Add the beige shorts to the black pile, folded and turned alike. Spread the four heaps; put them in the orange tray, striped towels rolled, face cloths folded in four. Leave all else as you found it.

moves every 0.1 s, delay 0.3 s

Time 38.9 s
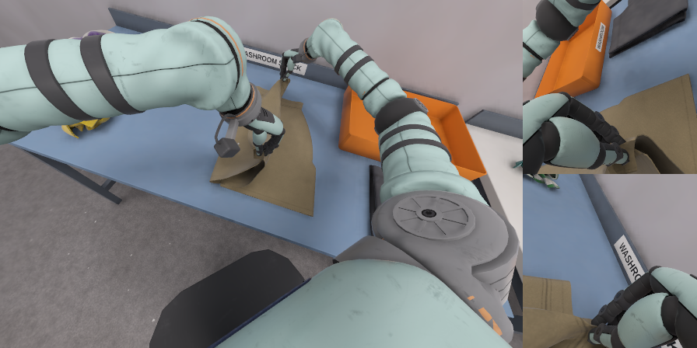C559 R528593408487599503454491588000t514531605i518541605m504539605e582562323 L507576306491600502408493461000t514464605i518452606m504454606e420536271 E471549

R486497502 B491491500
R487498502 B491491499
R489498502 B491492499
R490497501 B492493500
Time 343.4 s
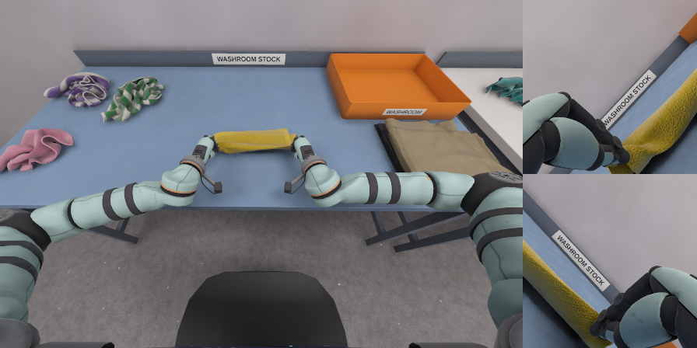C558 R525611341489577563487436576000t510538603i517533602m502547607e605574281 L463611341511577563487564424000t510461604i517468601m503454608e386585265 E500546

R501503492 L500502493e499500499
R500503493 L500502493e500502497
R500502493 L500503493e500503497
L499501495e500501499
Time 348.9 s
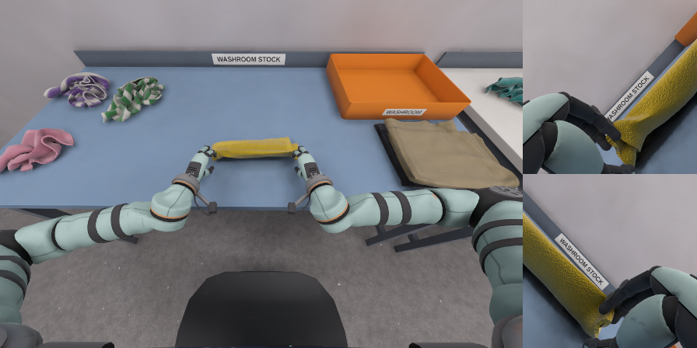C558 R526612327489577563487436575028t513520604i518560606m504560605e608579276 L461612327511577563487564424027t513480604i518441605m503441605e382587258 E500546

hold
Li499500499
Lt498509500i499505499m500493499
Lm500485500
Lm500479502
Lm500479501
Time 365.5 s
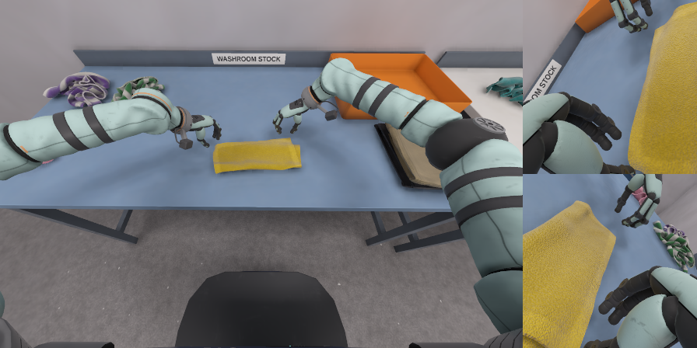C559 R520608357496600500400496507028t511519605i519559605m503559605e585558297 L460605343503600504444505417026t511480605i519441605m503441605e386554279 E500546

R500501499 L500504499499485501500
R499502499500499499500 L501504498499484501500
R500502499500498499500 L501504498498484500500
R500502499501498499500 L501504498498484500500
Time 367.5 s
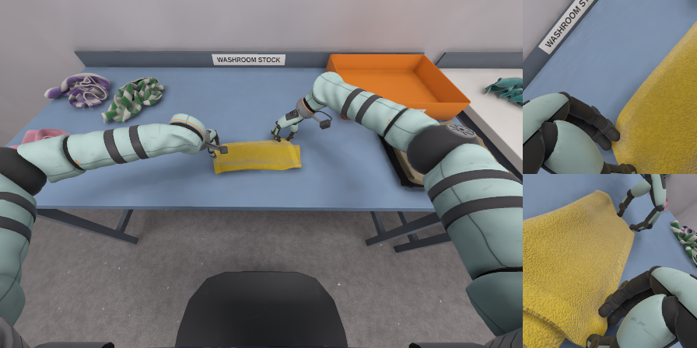C558 R519617358500600500400500500018t513526603i518555605m504557604e579563299 L460617343500600500500500400026t513480605i517441606m503441605e394562286 E500546

Rt500500501i500498500m500499500 Lt500497500i500504500m500502501
Rt501513496i500490497m500495498 Lt500495500i500506500m500504501
Rt503525488i499482493m500490496 Lm500505500
Rt504531483i499477490m500488495 Lt500495500i500506500m500506500
Rt503524486m500490497 Lt499495500i500506500m500506500
Lt499495500i499507500m500505500
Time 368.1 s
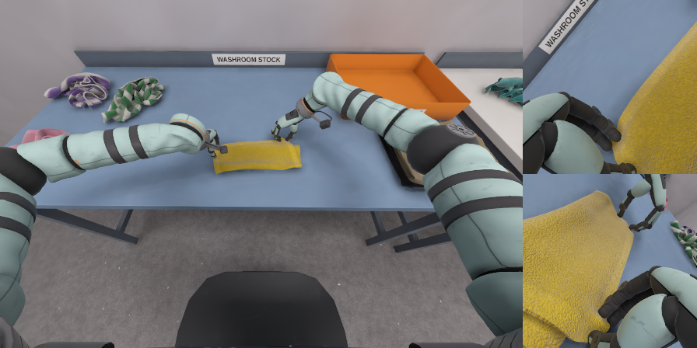C558 R519617358500600500400500500012t513529603i518553604m504555604e579563299 L460617343500600500500500400023t513478605i518443606m504443606e394562285 E500546

Rt504524486i500479491m501491497 Lt500495500i499507500m500506500
Rm501491496 Lt500494500i499508499m500506500
Rt504525485i500478490m501490496 Lt500494500i500504499m500506500
Rt504526484i500477489 Lt500493499m500506499
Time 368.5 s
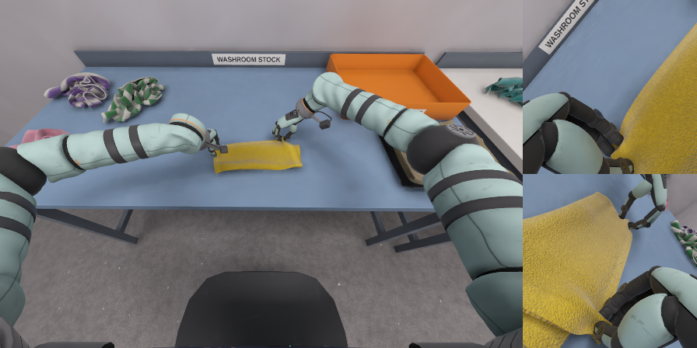C558 R519618358500600500400500500000t514537601i517549603m503549603e579563299 L460617343500600500500500400012t513474605i518448606m504449606e394562285 E500546

Rm501489496 Lt500492499m500506499
Rt504527484i500477489 Lt500495499m500507499
Ri499477488m500489495 L500502499500500500500t500497499
Rt504528483i499476488 Lt500488496i499508497m500505497
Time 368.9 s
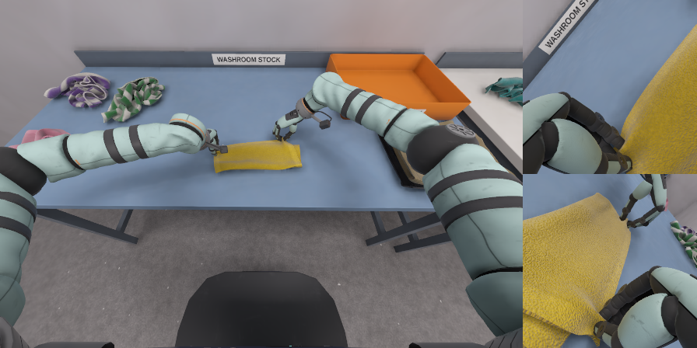C558 R519617358499600500400499500000t514537601i517549604m504548604e579563299 L460617343500600500500500400004t513470606i518452606m504455606e394562285 E500546

Ri499476488m500488494 Lt502473488i498518492m501509494
Lt505461478i497526487m501513492
Rt504529482i499475487 Lt506459475i497526485m501515491
Rm499488494
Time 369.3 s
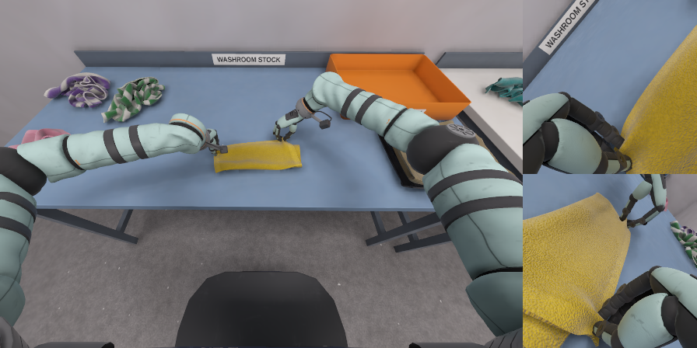C558 R519617358499600500400499500000t514537602i517549604m504548604e579563299 L460617343500600500500500400003t513470606i518452606m503457607e394562285 E500546

hold
hold
hold
hold
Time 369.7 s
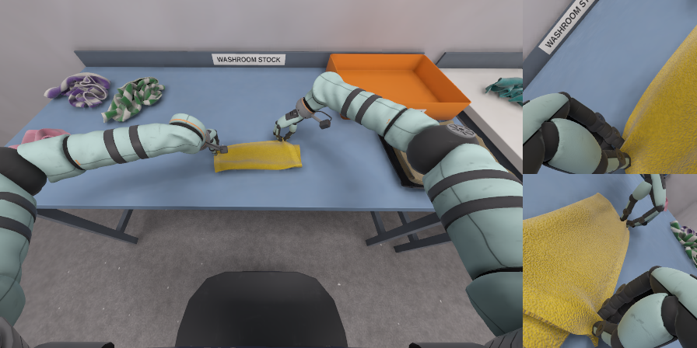C558 R519617358499600500400499500000t514537602i518548605m505547604e579563299 L460617343500600500500500400000t513468605i518455605m504456606e394562285 E500546

hold
hold
Ri498474487
Rt504529482
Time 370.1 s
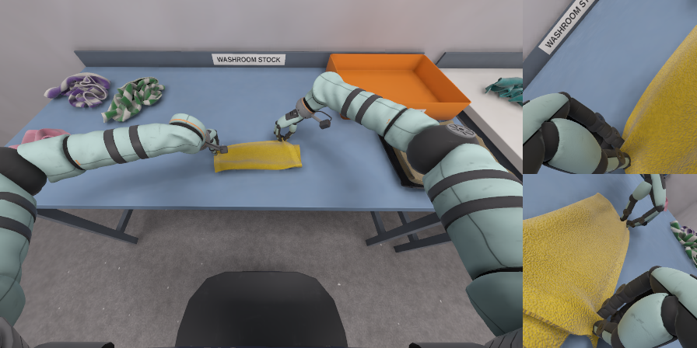C558 R519617358499600500400499500000t514538602i518549605m503542603e579563299 L460617343500600500500500400000t513467605i518454605m504456606e394562285 E500546

hold
Rt505528482i498473486m500497499
hold
hold
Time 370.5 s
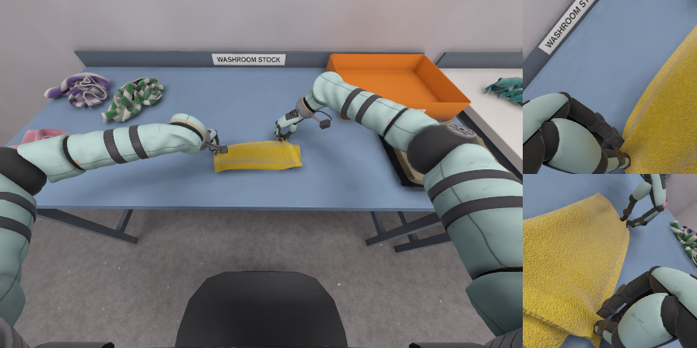C558 R519617358499600500400499500000t513539601i518549605m504538600e579563299 L460617343500600500500500400000t513467605i518454605m504456606e394562285 E500546

Ri498473485m501497499
hold
hold
R502497499500502500500t505526483 L500497499501502500500
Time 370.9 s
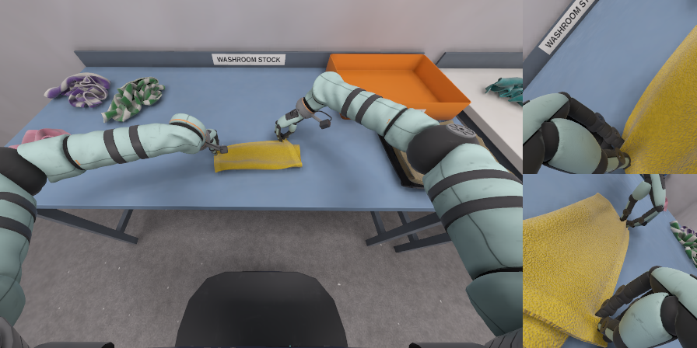C558 R519617358499600500400499500000t512542601i518548606m503537600e579563299 L460617343500600500500500400000t513467605i518454605m504456606e394562286 E500546

R502492498500505501500m500496499 L500492499502503500500
R502488497501506502500i497472485 L500488499502503500500e498492500
R503486496501505503500 L501486499502504500500
R503487496500505503500t505526482 L502486498502504500500
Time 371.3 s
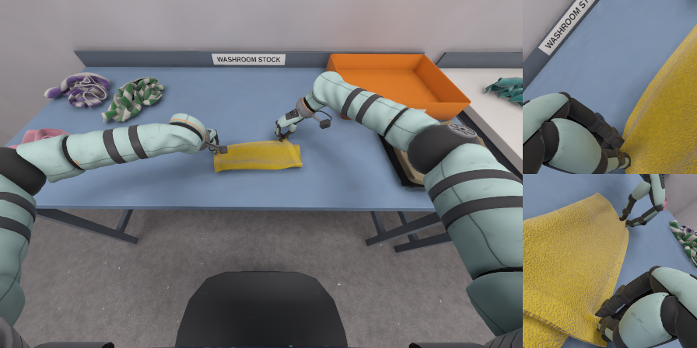C558 R519617358499600500400499501000t513542601i518548606m504537600e580562299 L460617343500600501499501400000t513468605i518454605m504456606e394562285 E500546

R502488496500505502500i497471484 L501487499502503500500
R501487497500505502500t505526482 L500487500502503500500
R502487498500506502500m501498499 L500487500503504500500
R502488498500506502500 L501488499503504500500
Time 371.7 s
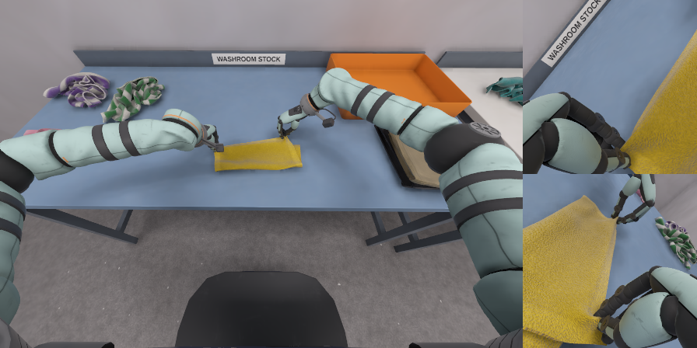C558 R520612357496600501401496510000t512543601i519548606m504535600e586560297 L460612343500600504493504400000t513467605i518454605m504456606e392559284 E500546

R502488497500505503500i497471484 L501489499502503500500
R501492497 L500492499501502500500
hold
hold
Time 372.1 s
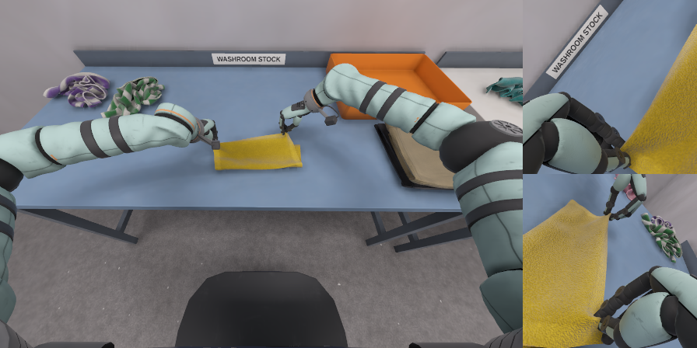C559 R520607356493600502402493519000t512543601i518548606m504535600e590558295 L461607343501600508488508401000t513467605i518454606m504456606e391556283 E500546

Rt506527482
hold
hold
Ri496470484m501497499
hold
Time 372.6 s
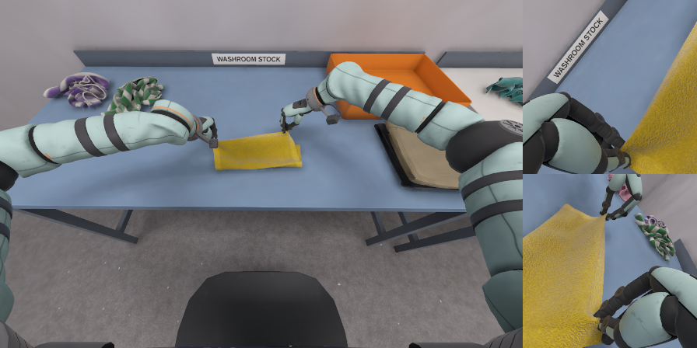C559 R521605356491600502403491521000t512543601i519548606m504534600e592557294 L461605343501600509486509401000t514467605i518454606m504456606e390556283 E500546

Rt506527481
hold
R500493499501502501500i496470483 L500493500501501499500
R499485498501504501500 L500484502502502499500
R499480498501506502500 L499480503502502500500
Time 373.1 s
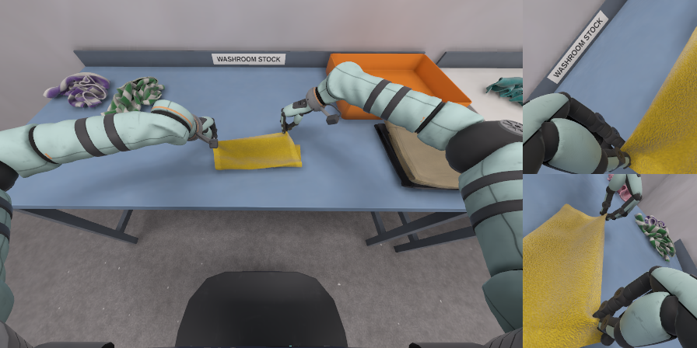C558 R521605356491600502403491521000t512544601i519547607m504534600e592557295 L461605343501600508486509401000t514467605i518454606m504456606e390556283 E500546

R498479498501506502500 L499479504502502500500
R498479498501505502500e503487500 L499479504502502500500
R499479498500506502500 L499480504503502500500
R498479499500506503500 L499480503503502499500
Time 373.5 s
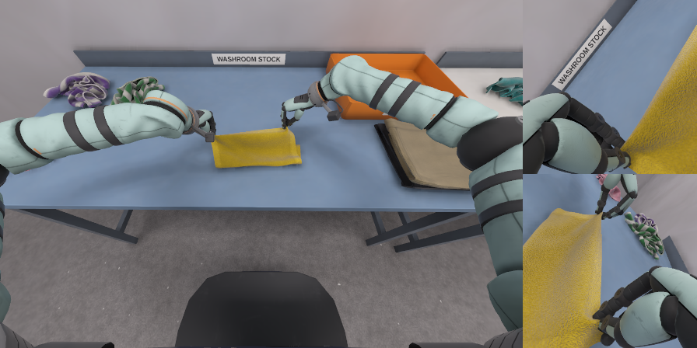C558 R520599355489599504404489527000t512544601i519547607m504533600e594555294 L460599345502599511484511402000t514467605i518454606m504456606e389553282 E500546

R498479499501505503500 L499479503502502499500
R498480498501505502500 L500479503502503500500
R499480498501506502500 L500479504503503500500
R498479498501506502500 L499479504503502499500
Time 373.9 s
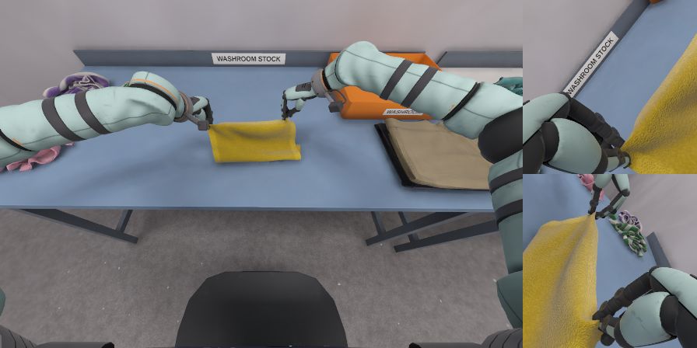C559 R519590355486599505408485535000t512544601i519547607m504533600e596548293 L460590347503599514481515403000t514467605i518454606m504456606e388549282 E500546

R498479498501506502500 L499480503502502499500
R498479498501506503500 L499480503502502500500
R498480498501505502500 L499479504502502500500
R499480501501505502500 L499480506502502499500
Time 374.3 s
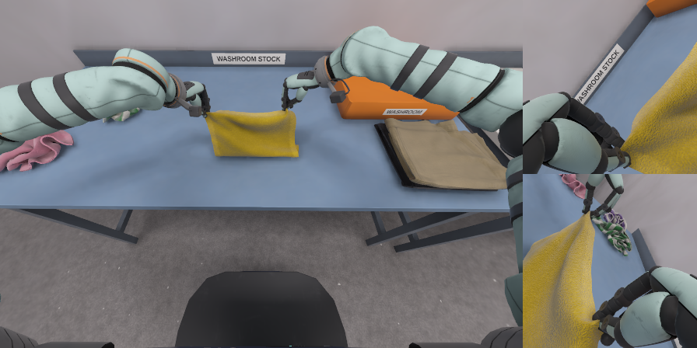C559 R518581355484598508412482543000t512544601i519547607m504533600e598543292 L460581349504598518477518404000t514467605i518454606m504456606e388546281 E500546

R498482506501504502500 L498482508503501499500
R497482509501504502500 L497483511
R497482509501504502500 L498483511502500500500
R498482509502504501500 L498482511503500499500e504493503
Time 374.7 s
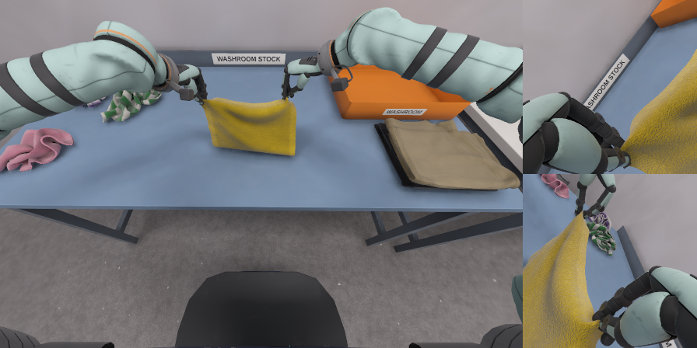C559 R517574355482598511416479549000t512544601i519547607m504533600e599539291 L459574352506598520475521405000t514467605i518454606m504456606e388542281 E500546

R498482509502504501500 L498482511
R497481508501504502500 L498482510502500500500
R498482509501504502500 L498482510503500500500
R498482509502503502500e491493504 L497483511
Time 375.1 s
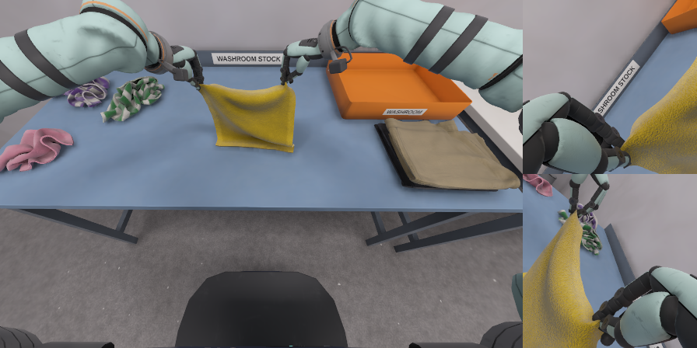C559 R516566361480597514420476554000t512544601i519547607m504533600e597536292 L458566358507597524475525406000t514467605i518454606m504456606e389540282 E500546

R497482509502503502500e491491503 L497483511502500499500
R498482509502504501500e490493504 L498482511503500499500
R498482508502504501500 L498482511
R497481508502504502500 L498482511502499500500
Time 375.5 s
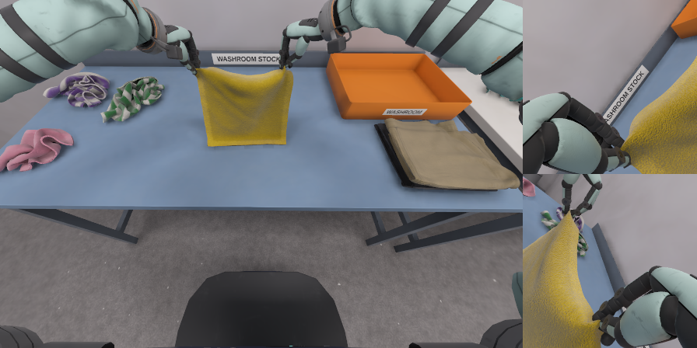C559 R515558365478596516423473558000t512544601i519547607m504533600e593532293 L457559363507596526475527407000t514467605i518454606m504456606e391537283 E500546

R498482509501504502500 L498482510503499500500
R498482509501504502500 L498482510503500499500
R497482508502504502500 L498482511503500499500
R497481508502504501500 L498483511
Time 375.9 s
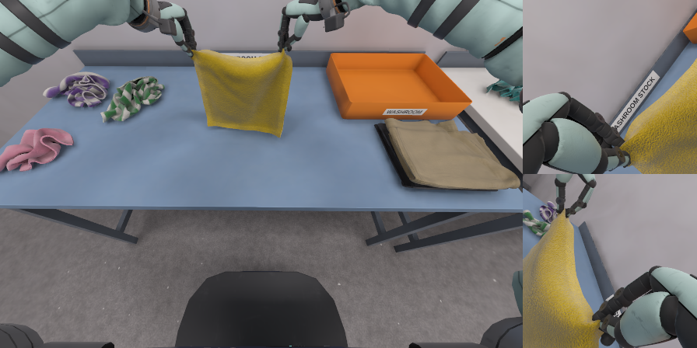C559 R513551370477595520428470562000t512544601i519547606m504533600e590529294 L456552369508595529476530408000t514466605i518454606m504457606e393535285 E500546

R498482509502504501500 L498483510502500500500
R499487506 L499487506
R500494501501501501500 L500494502
L500498499501500500500
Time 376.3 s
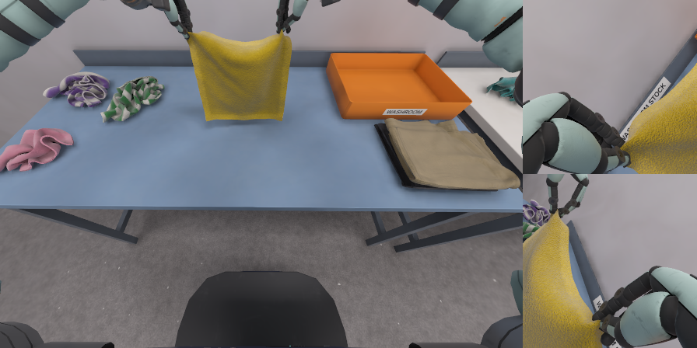C559 R512543375476594523432467566000t511545601i519547606m504533600e586526295 L455544374509595532476533409000t514466605i518454606m504457606e396534287 E500546

hold
hold
hold
L500498499
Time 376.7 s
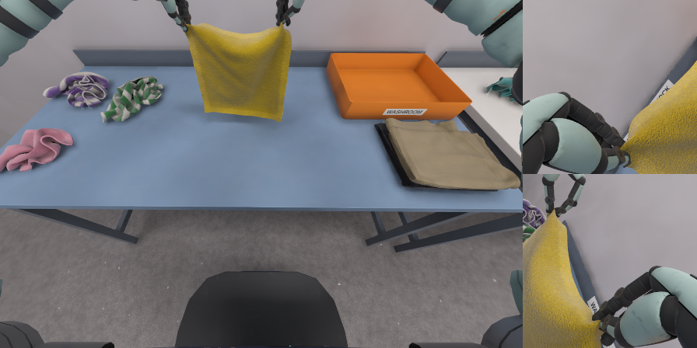C559 R512541376475594524433466566000t511545601i519547606m504533600e584525295 L454542376509594533476534409000t514466605i518454606m504457606e397533288 E500546

hold
R500498498
hold
hold
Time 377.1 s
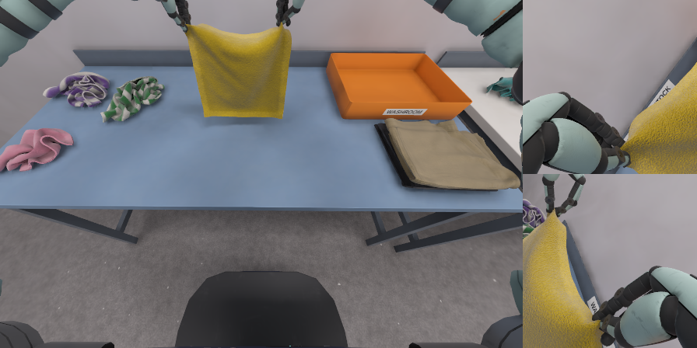C559 R512541376476594524433466566000t511545601i519547606m504533600e584525295 L454542376509594533476534409000t514466605i518454606m504457606e397533288 E500546

hold
hold
hold
hold
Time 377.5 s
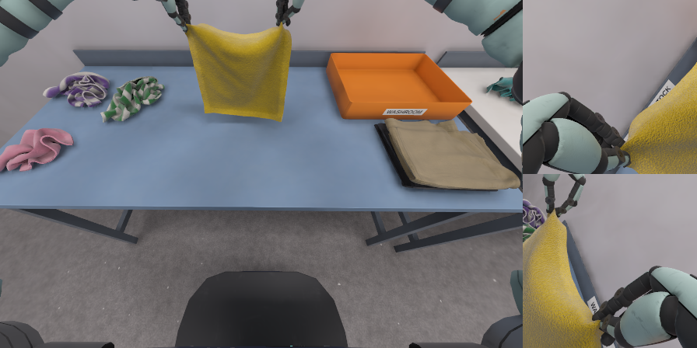C559 R512541376476594524433466566000t511545601i519547606m504533600e584525295 L454542376509594533476534409000t514466605i518454606m504457606e397533288 E500546

hold
hold
hold
hold
